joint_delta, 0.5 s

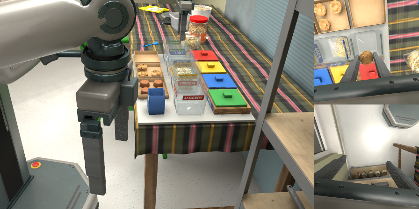R joints 117 65 -103 102 -77 99 -143, 547 -441 245, 0 0 -100, 0 100 0, 128. L joints 110 68 -110 90 -83 89 -144, 579 540 151, 0 0 -100, -27 96 0, 43. Torso joints 595. Base. Camera 682 -825 607, -12 84 -52, 98 17 4

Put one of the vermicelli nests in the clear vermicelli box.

L410501487504467403505498 B500500500
